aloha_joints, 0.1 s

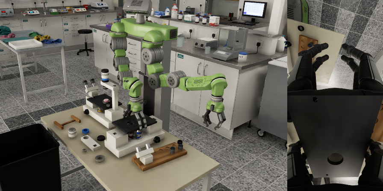R joints -65 43 16 50 126 140 102, 323 332 151, 0 0 -100, 0 100 0, 126, tips 19 -85 139, 18 86 139, -18 86 139, -18 -86 139. L joints 91 23 74 14 125 142 -42, 76 729 232, 0 0 -100, -23 97 0, 35, tips 18 25 147, 18 -25 147, -18 -25 147, -18 25 147. Torso joints 650. Base. Camera 1225 1540 976, -58 -72 -39, -78 62 2
[1.581, 0.398, 1.284, 0.240, 2.179, 2.474, -0.741, 0.28, 0.018, 0.025, 0.147, 0.018, -0.025, 0.147, -0.018, -0.025, 0.147, -0.018, 0.025, 0.147, -1.142, 0.759, 0.272, 0.873, 2.200, 2.440, 1.772, 1.00, 0.019, -0.085, 0.139, 0.018, 0.086, 0.139, -0.018, 0.086, 0.139, -0.018, -0.086, 0.139, 0.650, 0.000, 0.000, 0.000]

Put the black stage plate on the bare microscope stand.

[1.581, 0.390, 1.278, 0.250, 2.185, 2.465, -0.734, 0.28, 0.018, 0.025, 0.146, 0.018, -0.025, 0.146, -0.018, -0.025, 0.146, -0.018, 0.025, 0.146, -1.140, 0.749, 0.273, 0.869, 2.225, 2.411, 1.793, 1.00, 0.019, -0.060, 0.149, 0.018, 0.043, 0.150, -0.018, 0.047, 0.150, -0.018, -0.047, 0.150, 0.654, 0.000, 0.000, 0.000]
